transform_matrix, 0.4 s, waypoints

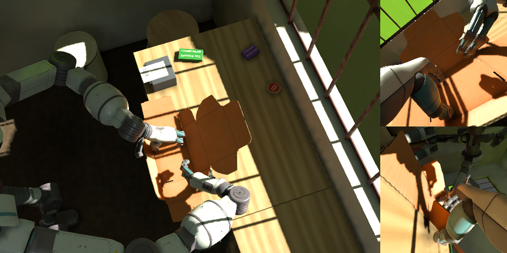R 768 -89 816, 4 79 -61, -86 34 38, 68, tips 23 12 153, 30 99 154, 6 100 154. L 686 49 792, 0 0 -100, -100 5 0, 74, tips 20 -10 153, 30 -105 154, 5 -104 154. Base. Camera 618 -657 2644, 9 38 -92, 95 -30 -3
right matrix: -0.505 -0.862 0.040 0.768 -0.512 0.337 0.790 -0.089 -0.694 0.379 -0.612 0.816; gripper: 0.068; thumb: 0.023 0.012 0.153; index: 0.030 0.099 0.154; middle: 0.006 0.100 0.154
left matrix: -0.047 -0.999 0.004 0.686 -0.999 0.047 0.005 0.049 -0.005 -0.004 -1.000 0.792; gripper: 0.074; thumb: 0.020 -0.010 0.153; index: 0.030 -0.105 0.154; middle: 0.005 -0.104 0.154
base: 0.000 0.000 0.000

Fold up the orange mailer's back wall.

right matrix: -0.241 -0.965 0.104 0.754 -0.535 0.222 0.815 -0.093 -0.810 0.141 -0.569 0.812; gripper: 0.049; thumb: 0.020 0.023 0.153; index: 0.030 0.100 0.154
left matrix: -0.043 -0.999 -0.016 0.685 -0.999 0.043 0.016 0.051 -0.016 0.017 -1.000 0.777; gripper: 0.075; thumb: 0.021 -0.011 0.153; index: 0.029 -0.106 0.155; middle: 0.006 -0.104 0.154
